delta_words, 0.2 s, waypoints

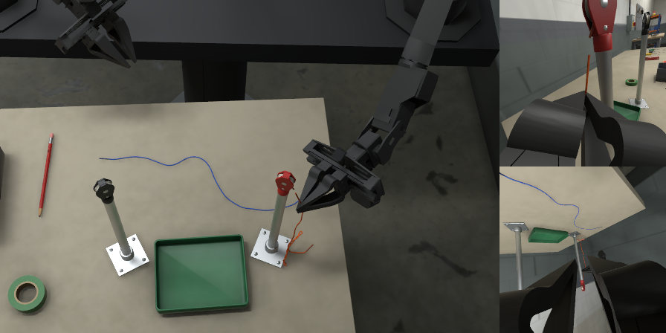R -170 994 703, 68 48 -55, 61 5 79, 14. L 125 969 415, -71 9 -70, -61 42 68, 0. Camera 1178, 4 89 45, 100 -4 0

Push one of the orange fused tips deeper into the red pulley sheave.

R right 0 ccw 1 tipleft 1 L down 1 near 1 tipright 1
